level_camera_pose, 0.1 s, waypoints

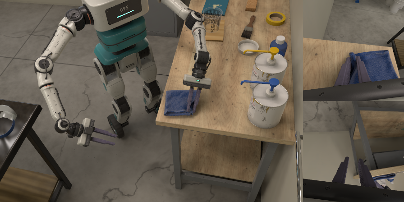R -320 1296 831, 82 57 2, 18 -28 94, 30. L 78 1221 934, -25 77 -59, -97 -24 9, 18. Camera 2144, -8 77 63, 100 10 0
R420824458582557502518472594030 L519805483475577441403476509018

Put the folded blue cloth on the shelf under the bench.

R420824458582558502517473595030 L519807484475578442403476510009
